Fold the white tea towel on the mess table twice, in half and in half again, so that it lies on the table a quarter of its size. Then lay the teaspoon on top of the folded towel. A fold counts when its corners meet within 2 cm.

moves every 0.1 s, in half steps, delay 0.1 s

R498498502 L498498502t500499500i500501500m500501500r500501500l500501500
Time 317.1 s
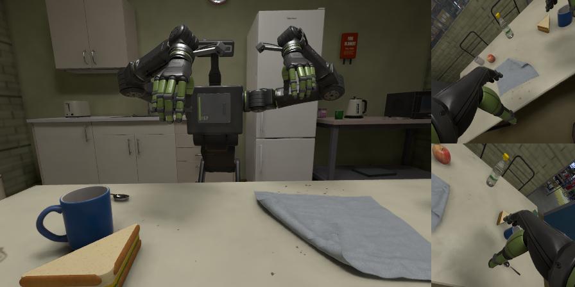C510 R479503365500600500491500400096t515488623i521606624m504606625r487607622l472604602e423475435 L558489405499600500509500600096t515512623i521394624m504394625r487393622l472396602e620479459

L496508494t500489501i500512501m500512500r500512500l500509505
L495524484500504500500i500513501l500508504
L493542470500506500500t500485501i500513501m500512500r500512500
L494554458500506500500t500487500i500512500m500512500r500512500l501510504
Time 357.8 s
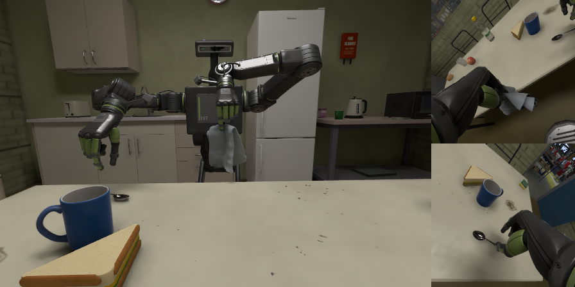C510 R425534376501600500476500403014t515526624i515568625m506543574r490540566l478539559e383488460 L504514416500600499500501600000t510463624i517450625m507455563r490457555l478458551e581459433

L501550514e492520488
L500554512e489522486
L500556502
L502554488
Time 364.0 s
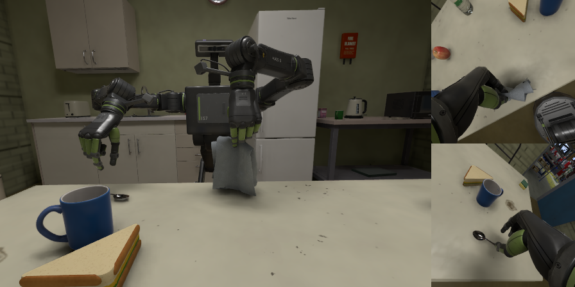C510 R425534376501600500476500403014t515526624i515568625m506543574r490540566l478539559e382488460 L512520377500588548501452588000t510463624i517451625m507455563r490457555l478458551e571471426

hold
hold
hold
hold
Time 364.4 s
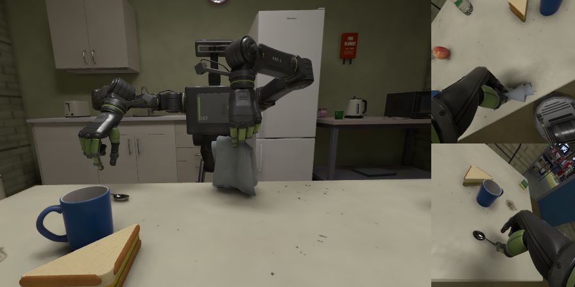C510 R425534376501600500476500403014t515526624i515568625m506543574r490540566l478539559e382488460 L512520377500588548501452588000t510463624i517451625m507455563r490457555l478458551e571471426

hold
hold
hold
hold
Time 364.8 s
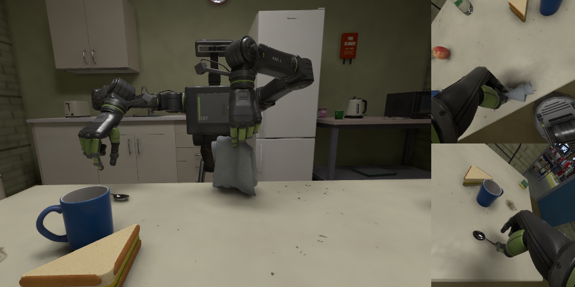C510 R425534376501600500476500403014t515526624i515568625m506543574r490540566l478539559e382488460 L512520377500588548501452588000t510463624i517451625m507455563r490457555l478458551e571471426

L503496520
L503492538
L504488548e528484513
L504488550
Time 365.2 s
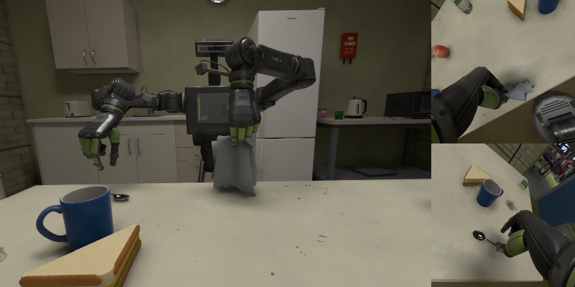C510 R425534376501600500476500403014t515526624i515568625m506543574r490540566l478539559e382488460 L512520381500588548501452588000t510463624i517451625m507455563r490457555l478458551e574471426

L502492544
L501498530
L502506502
L503510476
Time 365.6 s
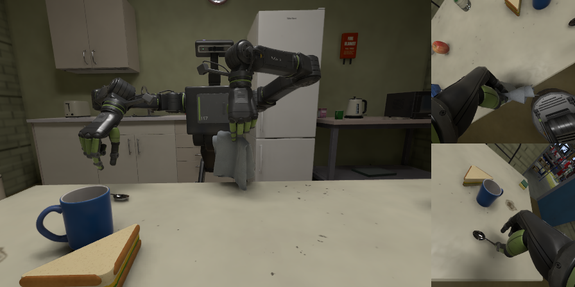C510 R425534376501600500476500403014t515526624i515568625m506543574r490540566l478539559e382488460 L512519390500588547501453588000t510463624i517451625m507455563r490457555l478458551e578469429

L501514462
L501516462
L503518464
L503518466
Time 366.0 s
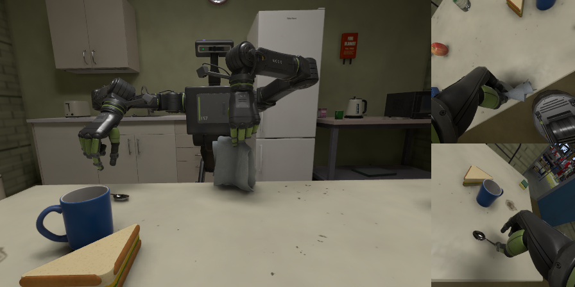C510 R425534376500600500476500403014t515526624i515568625m506543574r490540566l478539559e383488460 L512522382500588548501452588000t510463624i517451625m507455563r490457555l478458551e575471427

L503518464
L503518464
L503520466
L501524470
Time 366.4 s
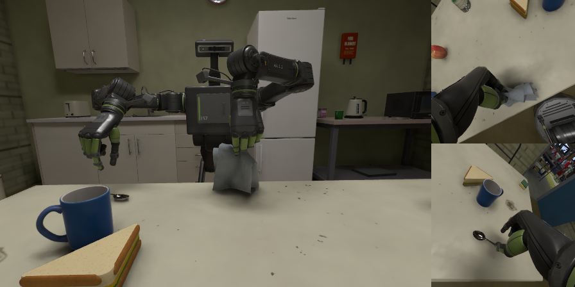C510 R425534376500600500476500403014t515526624i515568625m506543574r490540566l478539559e382488460 L513526374500588548501452588000t510463624i517451625m507455563r490457555l478458551e571475425

L503526472
L503528474
L503528474e476512495
L501524478
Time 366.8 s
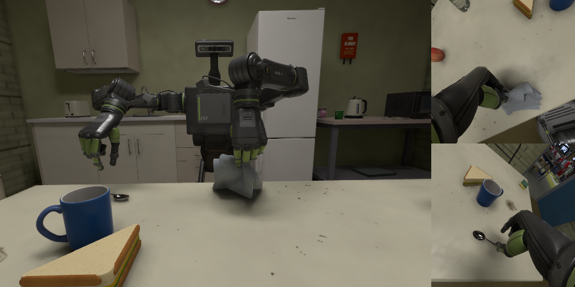C510 R425534376500600500476500403014t515526624i515568625m506543574r490540566l478539559e382488460 L513532368500588548501452588000t510463624i517451625m507455563r490457555l478458551e566479423

L502512488
hold
hold
hold
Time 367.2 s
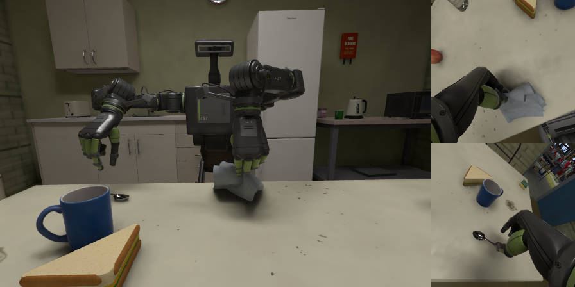C510 R425534376501600500476500403014t515526624i515568625m506543574r490540566l478539559e382488460 L513536364500588548501452588000t510463624i517451625m507455563r490457555l478458551e563480422

hold
R520490511498496496500t500496500i500504500 L502482512
R543480522494494490500t500493500i500506500 L503468522
R561472530489490486500 L505458530
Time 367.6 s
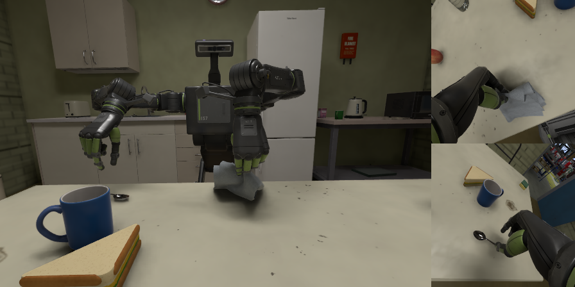C510 R426533376502600499477500403015t515526624i515568625m506543574r490540566l478539559e382488460 L513535365500588548501452588000t510463624i517451625m507455563r490457555l478458551e564479423

R571470535487488481500 L505458534
R577470537489488480500 L505458536
R579470537489488478500 L505462538
R579470535489486478500 L506466540
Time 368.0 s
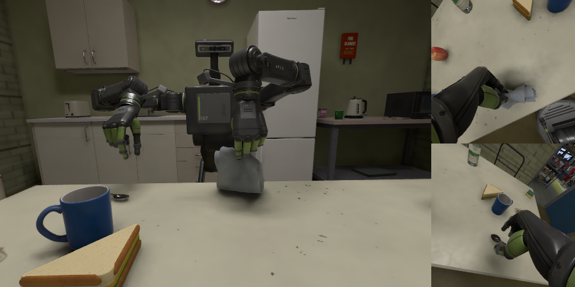C510 R441527383515598491484494401024t515520624i515574625m506543574r490540566l478539559e381489462 L514526372500588548501452588000t510463624i517451625m507455563r490457555l478458551e570475424

R577470535491486478500 L506470544
R577470533491486480500e504496494 L506474546
R575474531493488482500 L506478548
R569478521495490486500 L506480542e522482513
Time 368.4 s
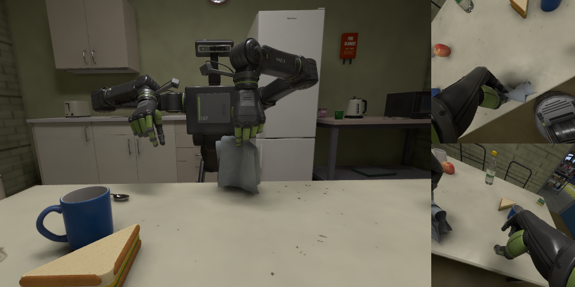C510 R459521390532594486493487401024t515520624i515574625m506543574r490540566l478539559e381489462 L515520381500588547501453588000t510463624i517451625m507455563r490457555l478458551e576471427

R562486512496492490500 L505484534
R560490506498496494500 L503490520
R558494500500498496500
R558494498500498496500
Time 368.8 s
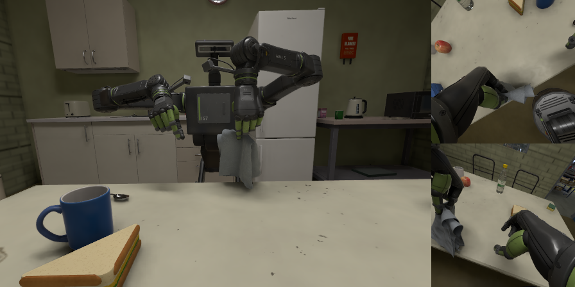C510 R473518393540590485497485401024t515520624i515574625m506543574r490540566l478539559e386489456 L516517388500588547501453588000t510463624i517451625m507455563r490457555l478458551e580468430

R558494500500496496500
R552494500
R542494502498498498500
R524496503
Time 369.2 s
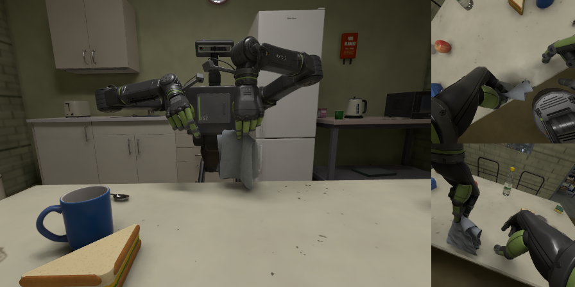C510 R485517392542590486499486401024t515520624i515574625m506543574r490540566l478539559e394489448 L516517388500588548501452588000t510463624i517451625m507455563r490457555l478458551e580468429

R508498502500500498500
hold
hold
hold
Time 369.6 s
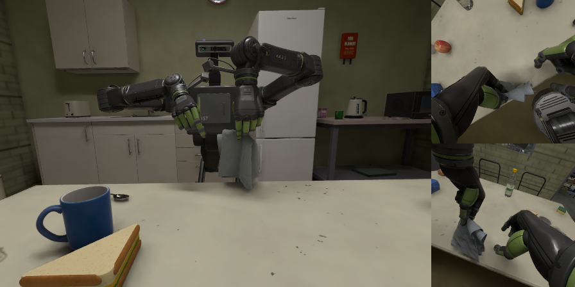C510 R489517392544589486499485401024t515520624i515574625m506543574r490540566l478539559e396489447 L516517388500588548501452588000t510463624i517451625m507455563r490457555l478458551e580468429

hold
L498498502
hold
hold
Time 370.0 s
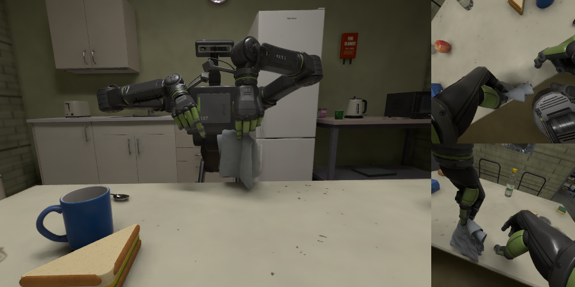C510 R489517392544589486499485401024t515520624i515574625m506543574r490540566l478539559e396489447 L516517388500588548501452588000t510463624i517451625m507455563r490457555l478458551e580468429

hold
hold
hold
hold
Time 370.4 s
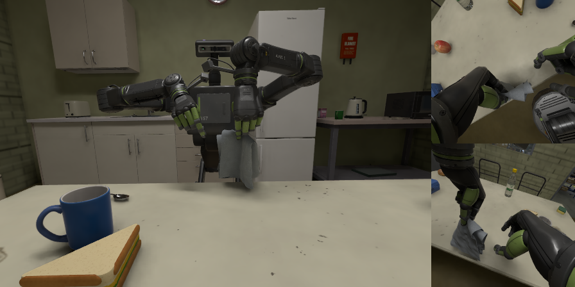C510 R489517392544589486499485401024t515520624i515574625m506543574r490540566l478539559e396489447 L516517388500588548501452588000t510463624i517451625m507455563r490457555l478458551e580468429

hold
hold
hold
hold
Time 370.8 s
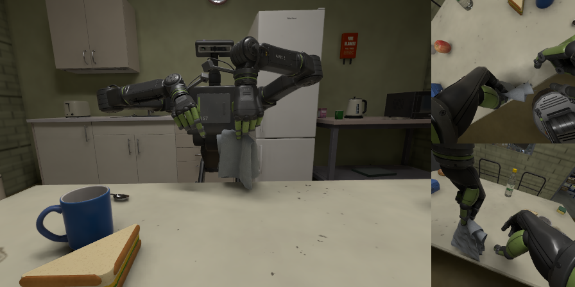C510 R489517392544589486499485401024t515520624i515574625m506543574r490540566l478539559e396489447 L516517388500588548501452588000t510463624i517451625m507455563r490457555l478458551e580468429

hold
hold
hold
hold
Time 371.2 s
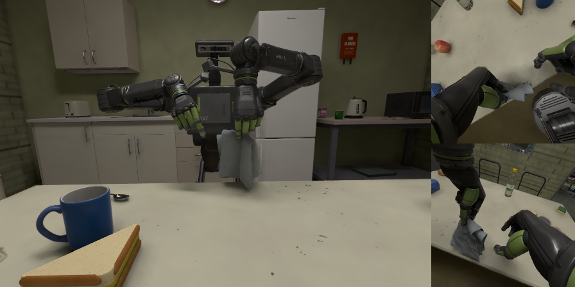C510 R489517392544589486499485401024t515520624i515574625m506543574r490540566l478539559e396489447 L516517388500588548501452588000t510463624i517451625m507455563r490457555l478458551e580468429

hold
R512506508500508500500
R523514515500516500500
R531518517500520500500
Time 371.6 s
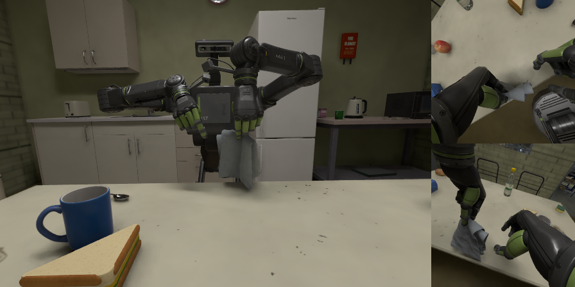C510 R490518393543589485495485401024t515520624i515574625m506543574r490540566l478539559e397490446 L516517388500588548501452588000t510463624i517451625m507455563r490457555l478458551e580468429

R531516515500520500500
R530512511500516500500
R526506505498512500500
R524502499500512502500
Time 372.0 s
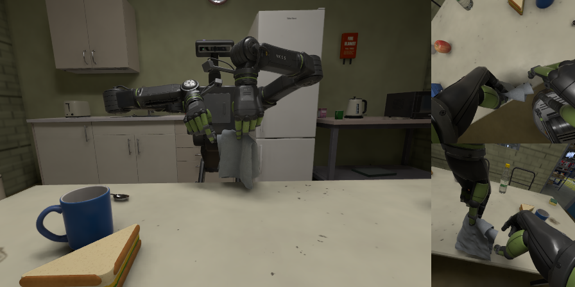C510 R497521395541589479482485403024t515520624i515574625m506543574r490540566l478539559e405491441 L516517388500588548501452588000t510463624i517451625m507455563r490457555l478458551e580468429

R522502497500510502500
R514500499
R504498502
hold
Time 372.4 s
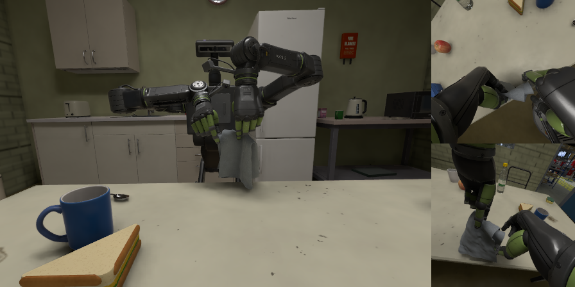C510 R501522394539589477477485404024t515520624i515574625m506543574r490540566l478539559e412491437 L516517388500588548501452588000t510463624i517451625m507455563r490457555l478458551e580468429

hold
hold
hold
hold
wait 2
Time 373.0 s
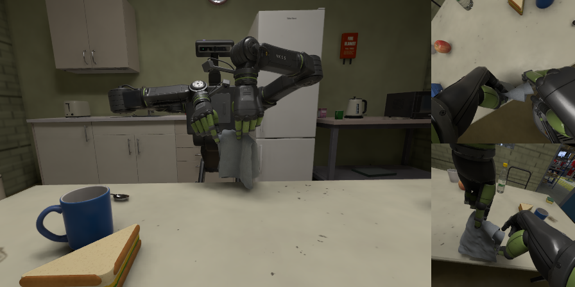C510 R500522394539589477477485404024t515520624i515574625m506543574r490540566l478539559e412491437 L516517388500588548501452588000t510463624i517451625m507455563r490457555l478458551e580468429

hold
Rt500505500i500497500
Rt500506500i500496500
R500498502i500496500
Rt500505500i500496500
Rt500504500i500496500
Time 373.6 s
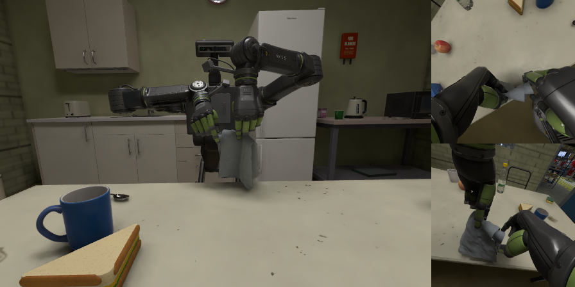C510 R500522394539589477477485404017t515525624i515570625m506543574r490540566l478539559e412491437 L516517388500588548501452588000t510463624i517451625m507455563r490457555l478458551e580468429

Rt500504500i500496500
Rt500504500i500496500
Rt500504500i500496500
Rt500504500i500496500
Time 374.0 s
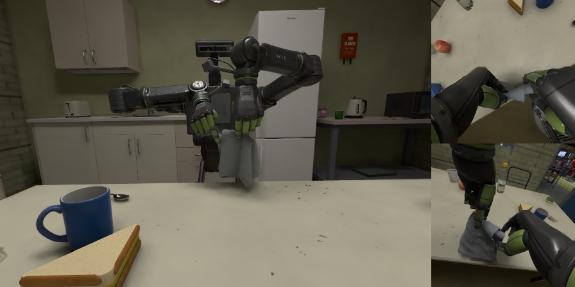C510 R500522394539589477477485404010t515530624i516566625m506543574r490540566l478539559e412491437 L516517388500588548501452588000t510463624i517451625m507455563r490457555l478458551e580468429

Rt500504500i500496500
Rt500504500i500496500
Rt500504500i500495500
Rt500504500
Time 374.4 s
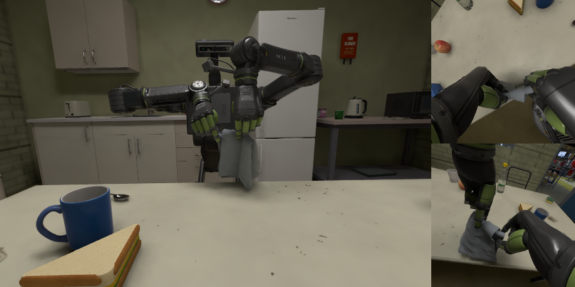C510 R500522394539589477477485404002t515535624i516560625m506543574r490540566l478539559e412491437 L516517388500588548501452588000t510463624i517451625m507455563r490457555l478458551e580468429

Rt500504500i501495500
Rt500505500i501495500
Rt500505500i501495500
Rt499505500i500495500
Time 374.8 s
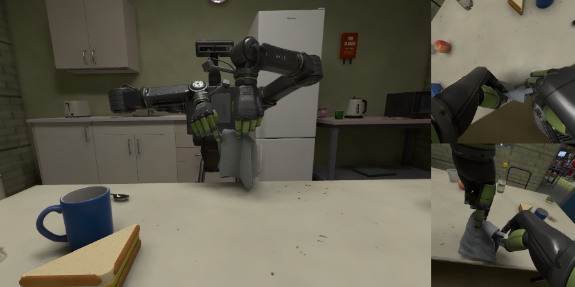C510 R500522394539589477477485404000t515539625i516556626m506543574r490540566l478539559e412491437 L516517388500588548501452588000t510463624i517451625m507455563r490457555l478458551e580468429

Rt500507499i501494499
Rt500507499i501493498
Rt500506499i501495499
Rt500508497i501490497m500500499r500500499
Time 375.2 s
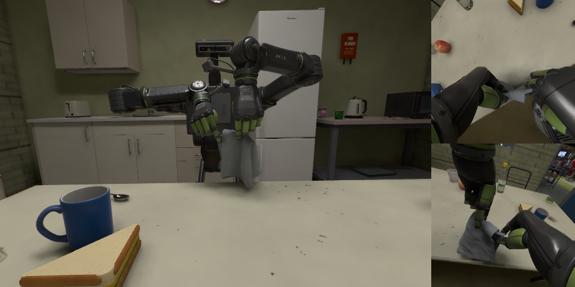C510 R500522394539589477477485404000t515540626i516555627m506543574r490540566l478539559e412491437 L516517388500588548501452588000t510463624i517451625m507455563r490457555l478458551e580468429

Rt501512495i502485495m500500497r500500497l501501498
Rt501515494i503483494
Rm500500497r500500497l501501497
Rm500500497r500500497
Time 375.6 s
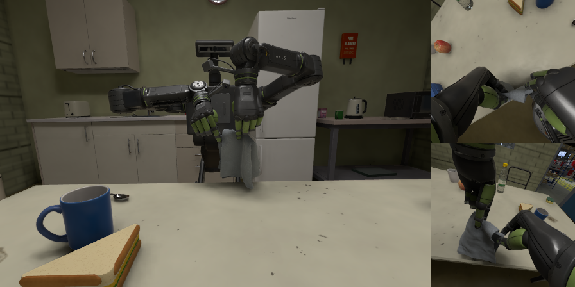C510 R500522394539589477477485404000t515539625i517554626m506543571r490540563l479540557e412491437 L516517388500588548501452588000t510463624i517451625m507455563r490457555l478458551e580468429

Rm500500497l500500498
Rm500500497r500500497l500500498
Rm500500497l500500498
Rm500500497r500501497l500501498
Rm500500497r500501497l500501498
Rl500501498
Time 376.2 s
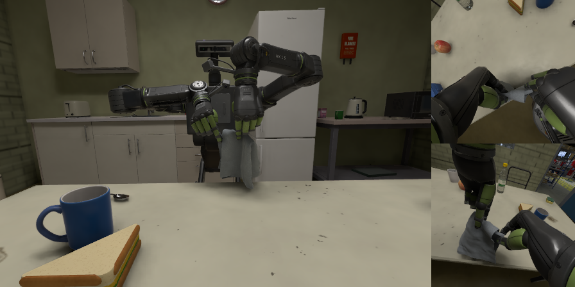C510 R500522394539589477477485404000t516539625i518554626m507543566r490540559l478540554e412491437 L516517388500588548501452588000t510463624i517451625m507455563r490457555l478458551e580468429

Rm500501498r500501498l500501498
hold
Rm500501499r500501499
Rm500501499r500502499
R500494500
R498490500
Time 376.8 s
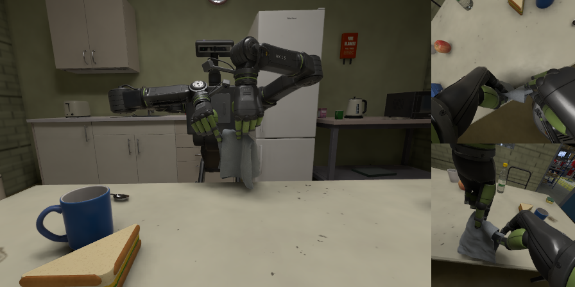C510 R500522394539589477477485404000t516539625i518554626m507545563r490542556l478542551e412491437 L516517388500588548501452588000t510463624i517451625m507455563r490457555l478458551e580468429

R496484500
R496480498
R498480498
R498482500
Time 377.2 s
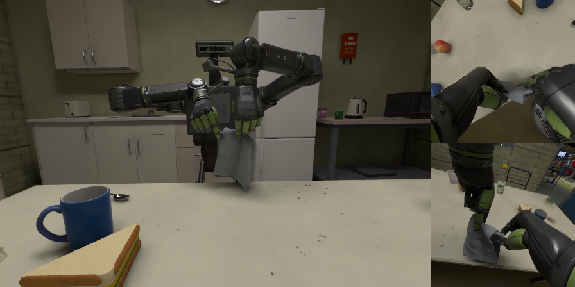C510 R500519394539589477477485404000t515539625i518554626m506545562r490543555l478542551e412489438 L516517388500588548501452588000t510463624i517451625m507455563r490457555l478458551e580468429

R498488500
hold
hold
hold
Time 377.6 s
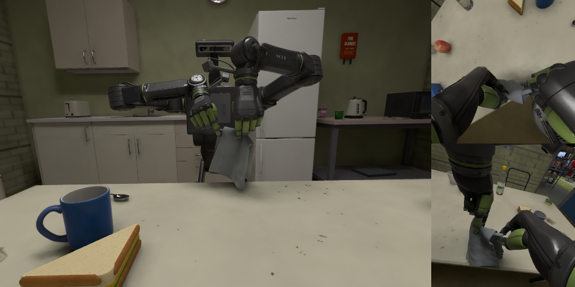C510 R500517393539589477477485404000t515539625i518554626m506545562r490543555l478542551e412488438 L516517388500588548501452588000t510463624i517451625m507455563r490457555l478458551e580468429

hold
hold
R503488522 L503488522
R506480544 L506480544
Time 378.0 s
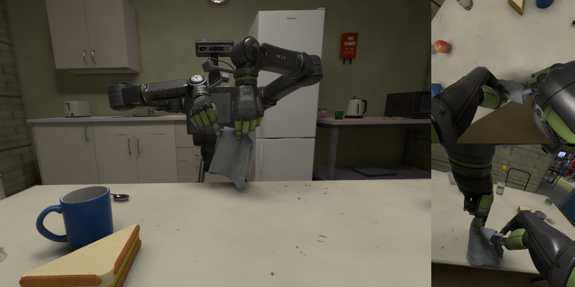C510 R500517393539589477477485404000t515539625i518554626m506545562r490543555l478542551e412488438 L516517388500588548501452588000t510463624i517451625m507455563r490457555l478458551e580468429

R510480560 L510480560498500500500
R511488568 L511486568496500500500
R511496570500498500500 L511494572496500500500
R509502570502496500500 L511502570496500500500e537492523
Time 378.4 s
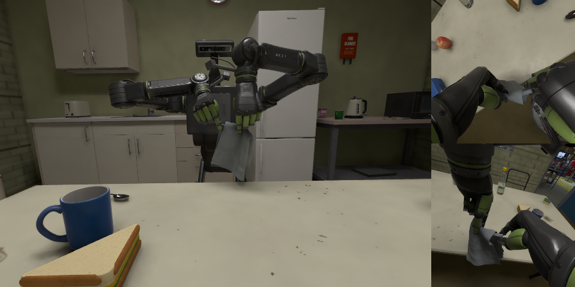C510 R502514405539589476477485404000t515539625i518554626m506545562r490543556l478542551e413485437 L518514400500589546501454589000t510463624i517451625m507455563r490457555l478458551e587466433

R510516564502496498500 L510516566496500500500e531496519
R510530556502496498500 L508528558e526506513
R506546540502496498500 L504544542500500500500e518518505
R503554524504496498500 L503556524e512526498
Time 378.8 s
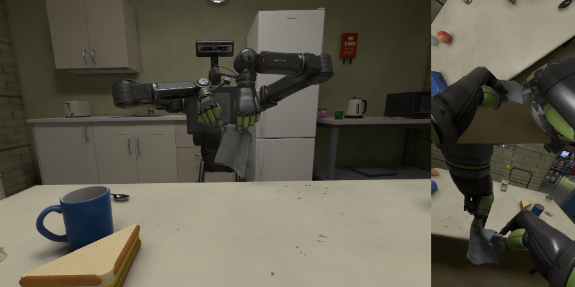C510 R504517419541589478479486403000t515539625i518554626m506545562r490543556l478542551e416486436 L520517414500590543501457590000t510463624i517451625m507455563r490457555l478458551e594466437

R500560508506498498500 L500558508502500500500e504526494
R496558492506498496500 L498558494e498526490
R493550474508498494500 L495552476502500500500
R492544460510498494500 L491544462504500500500
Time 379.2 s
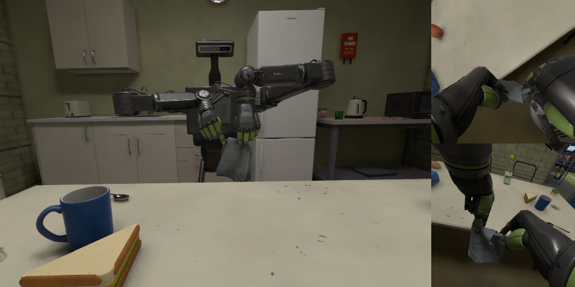C510 R505530421543589482481490402000t515539625i518554626m506545562r490543556l478542551e415495436 L521530415500590544501456590000t510463624i517451625m507455563r490457555l478458551e595471436

R490540454510496494500 L492538454504500500500
R490534450510498494500 L492534450504500500500
R488526446508498496500 L490528446
R488522444506498496500 L488522446
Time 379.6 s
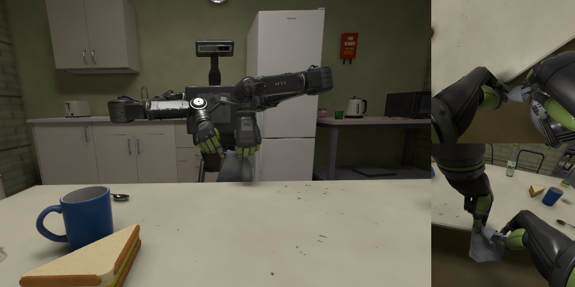C510 R503540409547588491483499401000t515539625i518554626m506545562r490543556l478542551e408501440 L519540404499588548501452588000t510463624i517451625m507455563r490457555l478458551e590478431

R488516442506500496500 L488516444500500500500
R488510440506500496500 L488510442e465508483
R486508439506500496500 L486508439e461506483
R486508439506500494500 L486508439e459508482
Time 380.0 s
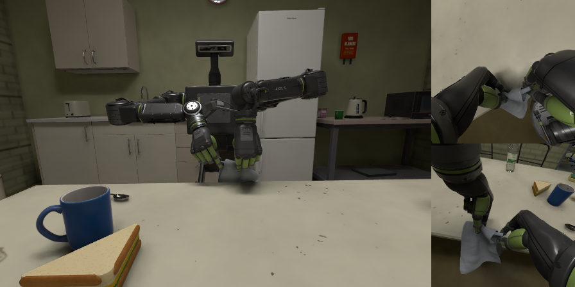C510 R501544398549587496484504401000t515539625i518554626m506545562r490543556l478542551e407502441 L516544393499588548501452588000t510463624i517451625m507455563r490457555l478458551e584480428

R486508439504498496500 L488508440
R488508440504498496500 L488508440
R488508440504500496500 L488508442498500498500
R488510442504500496500 L488508444
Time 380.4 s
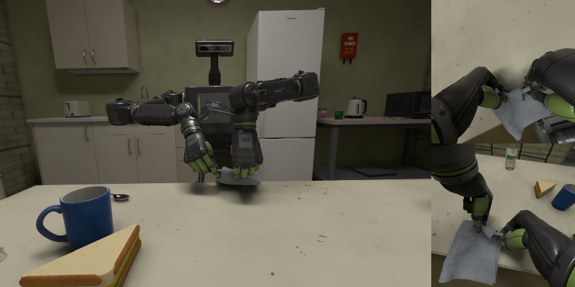C510 R498546382552586501485510402000t515539625i518554626m506545562r490543556l478542551e408502440 L513546377499587549501451587000t510463624i517451625m507455563r490457555l478458551e572484424

R490510448504500498500 L488508450498500500500
R492510456504500498500 L490510456
R491510462 L493510462
R493512468502500498500 L493510468
